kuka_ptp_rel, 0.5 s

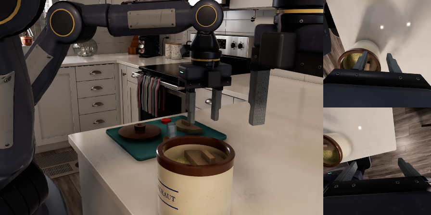R joints 48 9 37 67 -26 101 -13, 389 -447 275, -1 0 -100, -8 -100 0, 110. L joints -50 55 -17 46 -1 93 121, 487 -126 186, 0 0 -100, 99 -12 0, 51. Torso joints 506. Base. Camera 104 -675 400, 43 86 -28, 89 -45 0

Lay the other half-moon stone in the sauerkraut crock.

R: PTP_REL {A1 0.05, A2 0.01, A3 -0.02, A4 -0.02, A5 0.02, A6 -0.01, A7 -0.07}
L: PTP_REL {A1 9.18, A2 -5.59, A3 -2.44, A4 5.33, A5 -1.32, A6 -3.15, A7 -7.92}
